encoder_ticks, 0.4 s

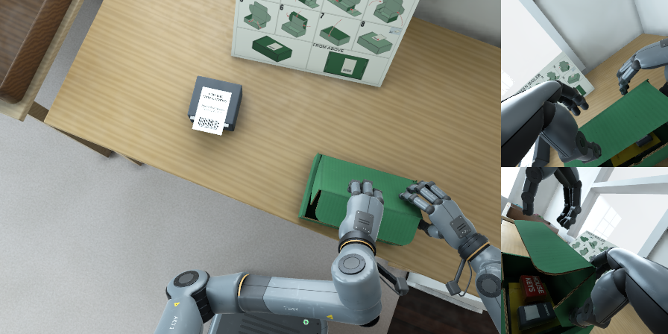R joints 17 67 -35 111 111 -21 -41, 553 -164 907, 22 49 -85, 62 60 51, 54, tips 16 12 124, 27 83 125, 6 82 124, -16 83 121. L joints 28 11 -53 116 -11 -99 59, 498 -37 988, 15 -1 -99, -99 -1 -15, 60, tips 16 -8 123, 27 -85 125, 6 -85 124, -16 -85 121. Torso joints 685. Base. Camera 381 167 1888, 15 5 -99, 30 -95 0
2240,2814,1646,3311,3309,1812,1583,54,16,12,124,27,83,125,6,82,124,-16,83,121,2361,2176,1450,3372,1925,921,2723,60,16,-8,123,27,-85,125,6,-85,124,-16,-85,121,685,0,0,2048

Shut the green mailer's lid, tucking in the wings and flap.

2239,2815,1646,3312,3309,1812,1582,52,17,12,124,27,80,125,6,82,124,-16,82,121,2415,2180,1400,3320,1954,917,2797,61,16,-8,123,27,-85,125,6,-86,124,-16,-86,121,684,0,0,2048
